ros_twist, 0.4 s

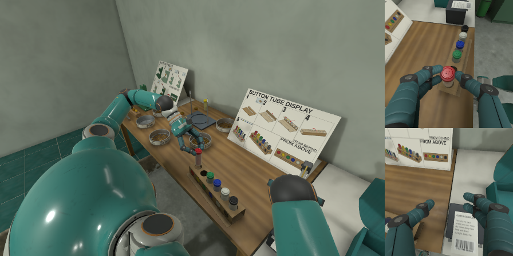R 463 -340 191, 66 13 -74, 20 -98 1, 55, tips 0 -37 145, 12 36 147, -12 36 147. L 405 28 148, 13 -68 -72, -99 -15 -4, 22, tips 0 19 146, 12 -20 147, -12 -21 147. Base. Camera 71 -423 646, 48 67 -57, 79 -61 -6

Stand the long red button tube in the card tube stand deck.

right_twist: {linear: {x: 0.000, y: 0.000, z: 0.000}, angular: {x: 0.00, y: 0.00, z: 0.00}}
right_gripper: {position: 0.056}
right_thumb: {thumb_x: 0.000, thumb_y: 0.000, thumb_z: 0.000}
right_index: {index_x: 0.000, index_y: 0.000, index_z: 0.000}
right_middle: {middle_x: 0.000, middle_y: 0.000, middle_z: 0.000}
left_twist: {linear: {x: -0.006, y: 0.002, z: -0.012}, angular: {x: 0.00, y: -0.01, z: -0.02}}
left_gripper: {position: 0.008}
left_thumb: {thumb_x: 0.000, thumb_y: 0.006, thumb_z: 0.002}
left_index: {index_x: 0.000, index_y: -0.005, index_z: 0.000}
left_middle: {middle_x: 0.000, middle_y: -0.004, middle_z: 0.000}
cmd_vel: {linear: {x: 0.000, y: 0.000}, angular: {z: 0.000}}
